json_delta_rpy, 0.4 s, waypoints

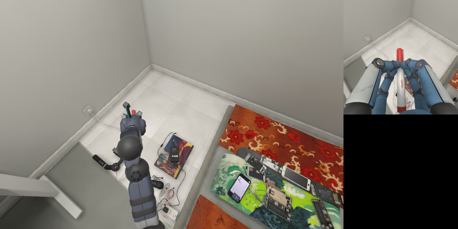R 578 200 700, 74 26 -62, -18 -81 -56, 7, tips 0 -9 143, 8 1 143, 4 13 145, -15 -5 145. Base. Head 4 57. Camera 270 5 1231, 54 4 -84, 7 -100 0

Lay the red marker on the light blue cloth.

{"arm": {"position": {"x": -0.1, "y": 1.5, "z": 0.1}, "rotation": {"roll": 0.2, "pitch": 0.1, "yaw": 0.1}, "grip": 0.00, "thumb": {"thumb_x": 0.0, "thumb_y": 2.7, "thumb_z": -1.5}, "index": {"index_x": -7.6, "index_y": -0.7, "index_z": -4.2}, "middle": {"middle_x": -4.4, "middle_y": -12.3, "middle_z": -6.5}, "ring": {"ring_x": 13.9, "ring_y": 5.5, "ring_z": -6.9}}, "base": {"forward": -57.7, "left": 112.3, "turn_left": 11.4}}
